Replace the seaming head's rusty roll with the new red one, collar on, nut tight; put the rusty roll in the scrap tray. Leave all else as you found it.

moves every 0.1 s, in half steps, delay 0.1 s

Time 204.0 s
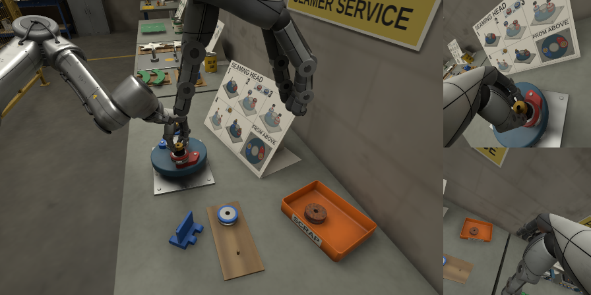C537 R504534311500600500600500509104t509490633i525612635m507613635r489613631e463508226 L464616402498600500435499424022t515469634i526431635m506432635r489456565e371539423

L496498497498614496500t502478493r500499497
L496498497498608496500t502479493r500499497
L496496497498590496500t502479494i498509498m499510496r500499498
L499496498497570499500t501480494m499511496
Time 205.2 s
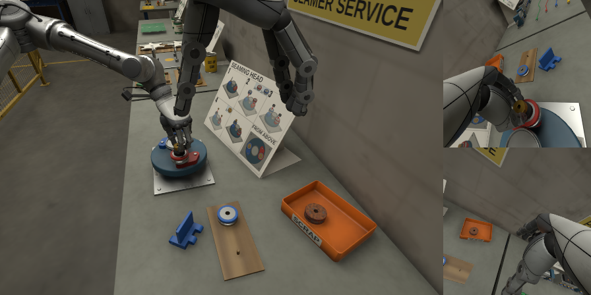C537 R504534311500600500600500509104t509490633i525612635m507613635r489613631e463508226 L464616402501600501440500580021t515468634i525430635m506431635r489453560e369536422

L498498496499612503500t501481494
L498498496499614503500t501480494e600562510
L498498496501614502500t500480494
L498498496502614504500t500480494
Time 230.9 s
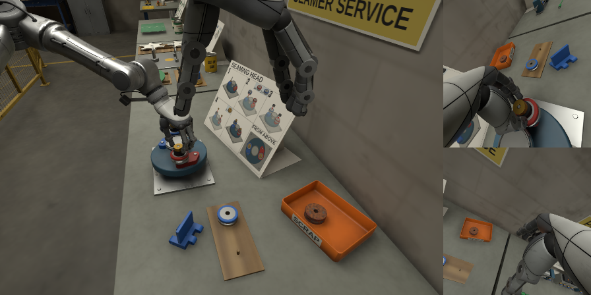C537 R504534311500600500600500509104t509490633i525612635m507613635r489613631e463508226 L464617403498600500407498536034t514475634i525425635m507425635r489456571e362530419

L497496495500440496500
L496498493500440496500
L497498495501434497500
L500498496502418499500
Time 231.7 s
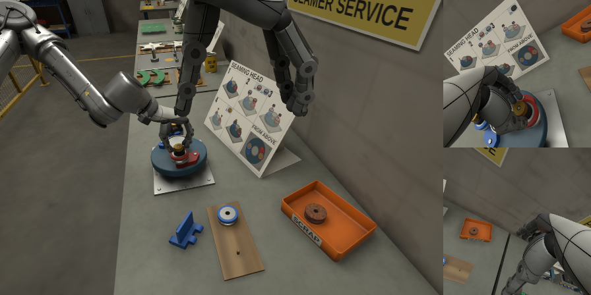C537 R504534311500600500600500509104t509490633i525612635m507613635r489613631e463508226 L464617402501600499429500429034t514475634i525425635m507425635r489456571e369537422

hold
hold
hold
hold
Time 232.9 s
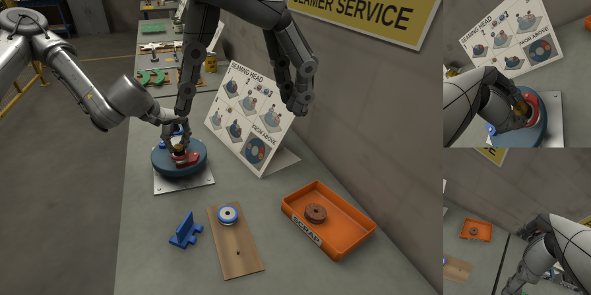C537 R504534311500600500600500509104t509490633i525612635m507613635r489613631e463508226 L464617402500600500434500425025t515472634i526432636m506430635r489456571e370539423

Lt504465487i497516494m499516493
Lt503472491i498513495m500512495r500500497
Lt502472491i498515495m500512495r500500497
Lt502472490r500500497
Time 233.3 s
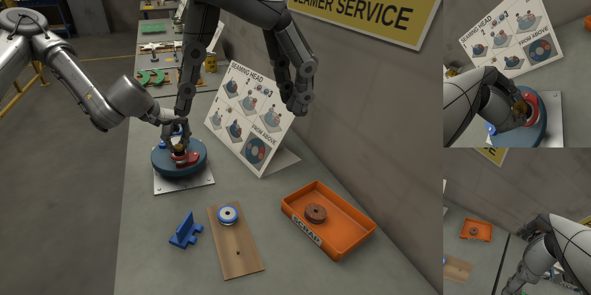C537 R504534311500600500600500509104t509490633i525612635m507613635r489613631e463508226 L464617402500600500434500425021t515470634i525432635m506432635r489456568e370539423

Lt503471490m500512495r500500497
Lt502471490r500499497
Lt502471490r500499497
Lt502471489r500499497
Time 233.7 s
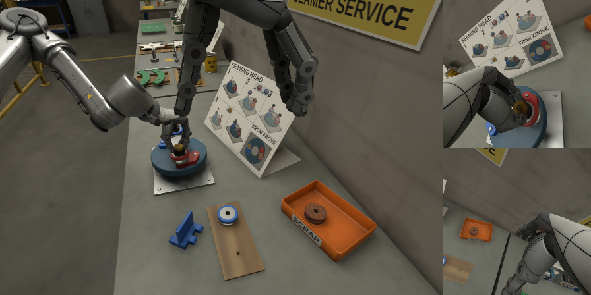C537 R504534311500600500600500509104t509490633i525612635m507613635r489613631e463508226 L464617402500600500434500425021t515470634i526432635m507432635r489456564e370539423

L498496496t502471489r500499497
Lt502471489
Lt502471490r500499499
Lt502471489
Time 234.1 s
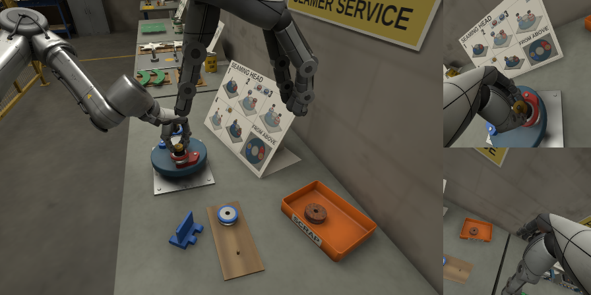C537 R504534311500600500600500509104t509490633i525612635m507613635r489613631e463508226 L464617402500600500434500425021t515469634i526432635m507432635r489454561e370539423

L497496499500510500500t502471489i498516494m499513494
L497496499500524500500t502470489m499514494
L497496499500534500500t503467487i497517494m500515493
L499496498500538500500t503464485i496519493m500515493
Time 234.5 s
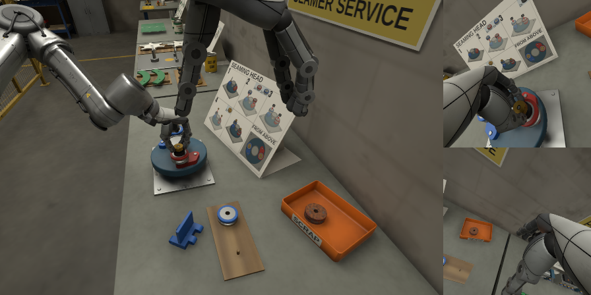C537 R504534311500600500600500509104t509490633i525612635m507613635r489613631e463508226 L464617402500600500424499435021t515469634i527432635m506432635r489454561e367535421

L499496498502538499500t503463484m500516493
L498496496501538497500t503463484
L499496498499538498500t503463484
L499496498500538500500t503466486i497518493m499515493r500499499e484492495
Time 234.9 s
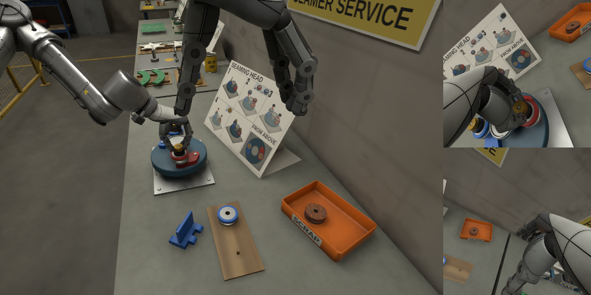C537 R504534311500600500600500509104t509490633i525612635m507613635r489613631e463508226 L464617402500600500410500456021t515469634i526432635m507432635r489454561e364532420

L498496496500538500500t501474491i497514495m500510495
L498496496499538498500t501474491i497515495
L498496496500538500500t501474491
L498496496500538500500t501474491m500510496
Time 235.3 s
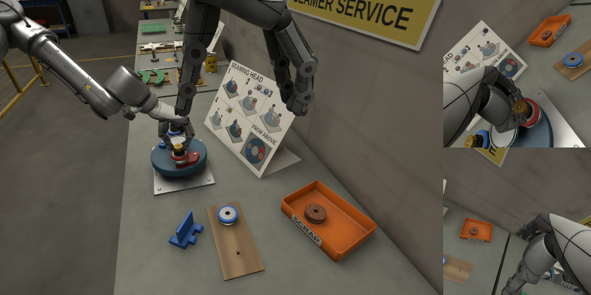C537 R504534311500600500600500509104t509490633i525612635m507613635r489613631e463508226 L464617403500600500401500486021t515469634i526431635m507433634r489453560e360529418

L498496496500538500500t501472489i498516494m500511495
L497496495500538500500t501473491i498516495m500510496
L497496495500538500500t501472490i498517494m500511495
L497496495500538500500t502469488i497519493m499513494
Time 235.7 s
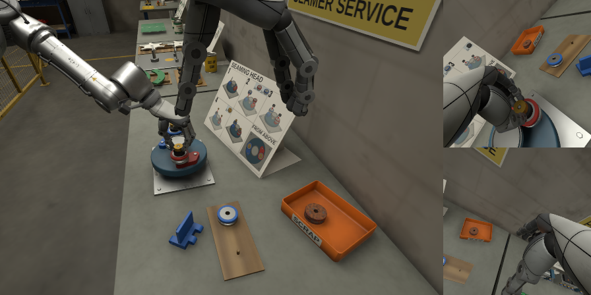C537 R504534311500600500600500509104t509490633i525612635m507613635r489613631e463508226 L464617403500600500401500514020t515468634i526431636m507433634r489453560e360528418

L497496495500538500500t502465485i496521492m499515493
L497496495500540500500t502464484
L497496495500534500500t502464484
L497496495500524500500t502464485i496522492
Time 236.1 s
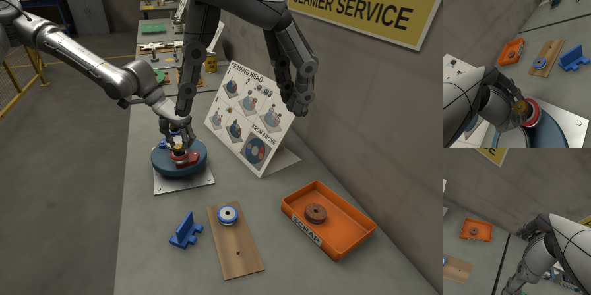C537 R504534311500600500600500509104t509490633i525612635m507613635r489613631e463508226 L464617403500600500408501540020t516468634i526430636m505434634r489453560e361529418

L497496495501516502500t502464484i497522491
L498496496500496500500t502464484
Lt502464484
Lt502464484i496521492
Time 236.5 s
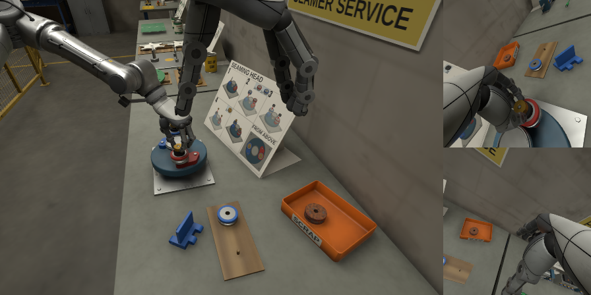C537 R504534311500600500600500509104t509490633i525612635m507613635r489613631e463508226 L464617403501600499409501541019t516468634i527431635m505434634r489453560e362529419

Lt502464485
Lt502464485
L497496495502504499500t502464485
L498498496502518499500t502464485
L498498496500532500500t501464485
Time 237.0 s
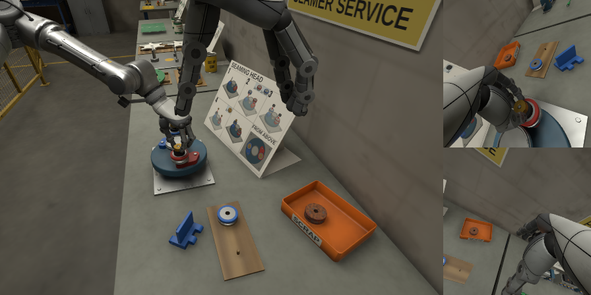C537 R504534311500600500600500509104t509490633i525612635m507613635r489613631e463508226 L464617403501600500410501543019t516468634i527431635m505434634r489453560e362529419

L498496496501540502500t501464485
L497496495500538500500t501464485
L497496495500524500500t501464485
Lt501464485
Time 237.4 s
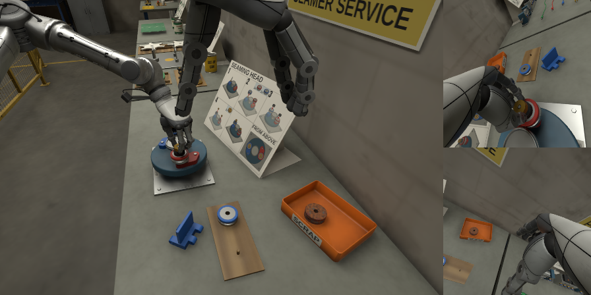C537 R504534311500600500600500509104t509490633i525612635m507613635r489613631e463508226 L464617403501600499424501565019t516468634i527431635m505434634r489453560e365533420

Lt501464484
Lt501464484
Lt500474491i497515495m501510496
Lt500492498i499504499m500503499
L496498497500500500500t500501500i500499500m500499500
hold
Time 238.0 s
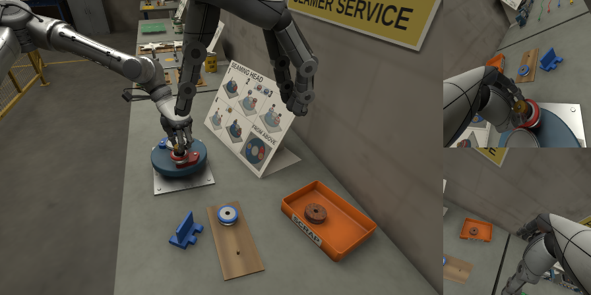C537 R504534311500600500600500509104t509490633i525612635m507613635r489613631e463508226 L464617402501600499424501565022t515470634i527430636m505433635r489453560e365533420

L497498499i500499500
Lt500500499i500499500m500500499
L499492498500502500500t500502500i500497500m500497500
L498474496t499506500i500493500m500492500r500502504
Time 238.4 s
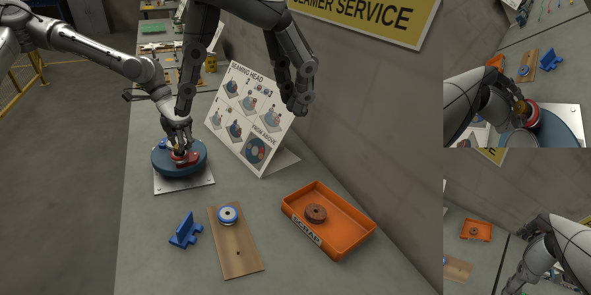C537 R504534311500600500600500509104t509490633i525612635m507613635r489613631e463508226 L464617403501600499425501566026t515471634i527428636m505431634r489453560e365533420

L496450497t498510500i499491500m501488501r500503507
L496426497t498510500i499490500m501488501r500503508
L498410496t498510500i499490500m501489501r500501506
L498406496t499507500i500492500m501492500r500500504
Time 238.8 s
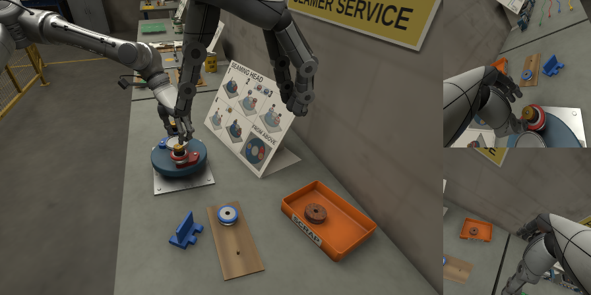C537 R504534311500600500600500509104t509490633i525612635m507613635r489613631e463508226 L464603402501600499425501566050t513482634i526416636m506416636r489456568e362529419

L498412496i500495500r500500503
L497430495
L498450496m500499500
L498472496
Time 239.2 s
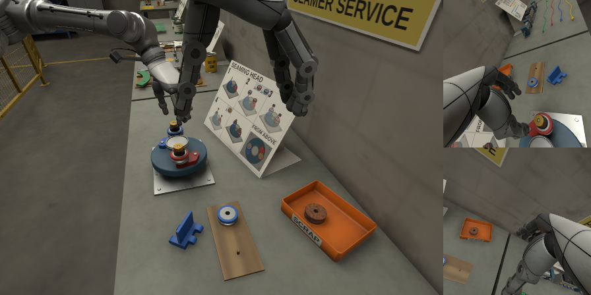C537 R504534311500600500600500509104t509490633i525612635m507613635r489613631e463508226 L464588402501600499425501566059t513486634i526412636m507412635r489456571e359528417

L498490496
hold
hold
hold
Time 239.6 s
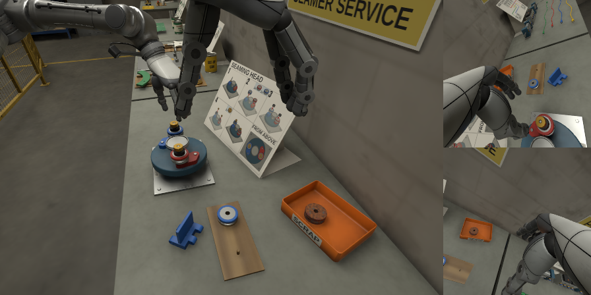C537 R504534311500600500600500509104t509490633i525612635m507613635r489613631e463508226 L464587402501600499425501566059t512487634i526412636m507411635r489456571e359528417

hold
hold
hold
hold
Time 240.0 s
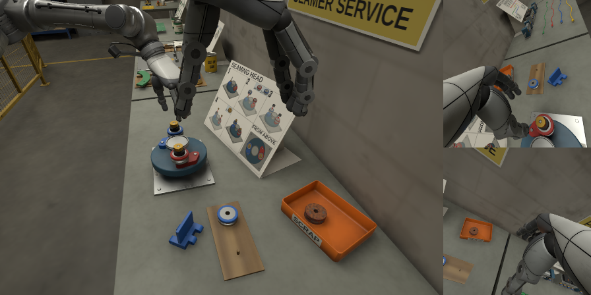C537 R504534311500600500600500509104t509490633i525612635m507613635r489613631e463508226 L464587402501600499425501566059t512487634i526412636m507411635r489456571e359528418

hold
hold
hold
hold
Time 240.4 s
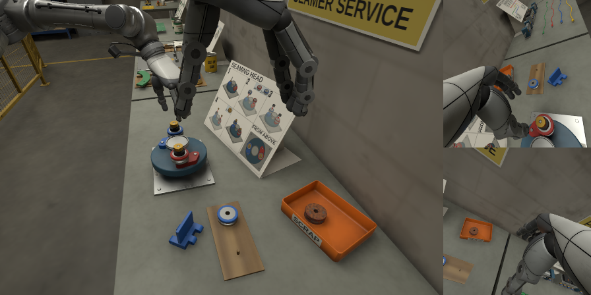C537 R504534311500600500600500509104t509490633i525612635m507613635r489613631e463508226 L464587402501600499425501566059t512487634i526412636m507411635r489456571e359528418

done
